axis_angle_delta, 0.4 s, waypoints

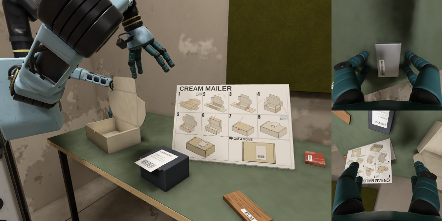R 392 -237 343, 38 0 -93, -39 91 -16, 112, tips 19 -66 131, 19 66 131, -19 66 131, -19 -66 131. L 465 358 14, -1 0 -100, -99 17 1, 78, tips 19 47 131, 19 -47 131, -19 -47 131, -19 47 131. Base. Camera 74 -805 374, 52 81 -26, 83 -55 -4

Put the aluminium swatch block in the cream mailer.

right position: 0.0 0.0 0.0; thumb: 0.0 0.0 0.0; index: 0.0 0.0 0.0; middle: 0.0 0.0 0.0; ring: 0.0 0.0 0.0
left position: -0.1 0.0 -0.1; rotation: -0.09 -0.98 0.15 0.2; gripper: 7.1; thumb: 0.0 -0.6 0.1; index: 0.0 0.5 0.0; middle: 0.0 0.5 0.0; ring: 0.0 -0.4 0.0
base: 0.0 0.0 0.0
